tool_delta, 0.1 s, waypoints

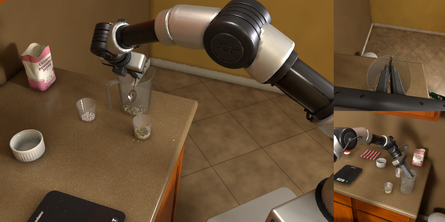R -69 599 858, 22 77 60, 94 -1 -33, 7. Camera 728, 3 66 75, 100 -5 0

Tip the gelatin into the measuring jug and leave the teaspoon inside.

R484500518500493500493
